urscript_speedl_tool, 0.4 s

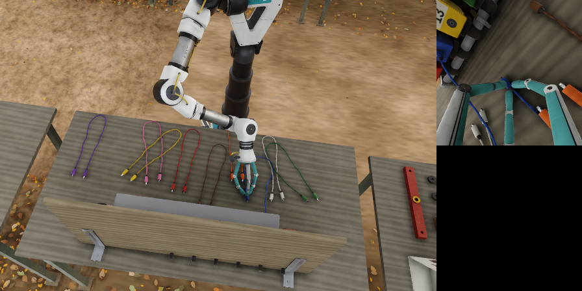R 203 1410 635, 6 70 -71, -6 71 70, 12, tips 0 -13 200, 10 6 200, -11 6 199. Base. Camera 1426, 5 85 53, 100 -5 0

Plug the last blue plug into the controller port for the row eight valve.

speedl(in_tool([-0.001, 0.000, 0.001, 0.00, 0.00, 0.00]), a=5)
rq_move(236)
set_thumb([0.000, 0.000, 0.000])
set_index([0.000, 0.000, 0.000])
set_middle([0.000, 0.000, 0.000])
set_base([0.000, 0.000, 0.000])
